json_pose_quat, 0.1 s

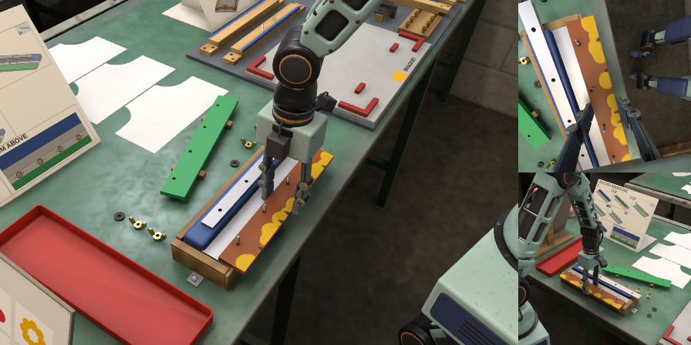R 401 133 890, -1 0 -100, -95 -30 1, 49. Base. Camera 12 571 1520, 51 -49 -70, -65 -75 5
{"arm": {"position": [0.401, 0.133, 0.890], "rotation": [0.002, 0.806, -0.592, -0.005], "gripper": 0.049}, "base": [0.000, 0.000, 0.000]}

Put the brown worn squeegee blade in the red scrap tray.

{"arm": {"rotation": [0.001, 0.806, -0.592, -0.005], "gripper": 0.039}}
